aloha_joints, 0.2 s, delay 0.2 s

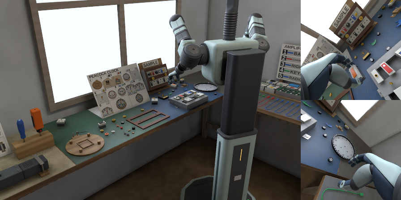R joints 126 28 -4 126 -6 37 -31, 439 -278 114, 0 1 -100, 100 0 0, 54, tips 13 6 104, 20 72 105, 6 73 105, -8 34 55. L joints 124 -2 34 126 57 19 55, 432 152 156, -1 1 -100, -87 -50 1, 40, tips 13 -12 105, 20 -64 106, 5 -64 105, -8 -36 47. Torso joints 816. Base. Camera -1175 841 800, 87 -28 -40, -31 -95 -2
[2.167, -0.039, 0.592, 2.202, 0.987, 0.339, 0.968, 0.49, 0.013, -0.012, 0.105, 0.020, -0.064, 0.106, 0.005, -0.064, 0.105, -0.008, -0.036, 0.047, 2.194, 0.485, -0.062, 2.191, -0.100, 0.643, -0.536, 0.67, 0.013, 0.006, 0.104, 0.020, 0.072, 0.105, 0.006, 0.073, 0.105, -0.008, 0.034, 0.055, 0.816, 0.000, 0.000, 0.000]

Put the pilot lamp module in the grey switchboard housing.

[1.949, -0.156, 0.598, 2.015, 1.003, 0.420, 0.946, 0.31, 0.015, -0.036, 0.100, 0.019, -0.052, 0.104, 0.005, -0.054, 0.102, -0.008, -0.036, 0.047, 2.196, 0.486, -0.063, 2.195, -0.101, 0.645, -0.537, 0.67, 0.013, 0.006, 0.104, 0.020, 0.073, 0.105, 0.006, 0.072, 0.105, -0.008, 0.034, 0.055, 0.816, 0.000, 0.000, 0.000]
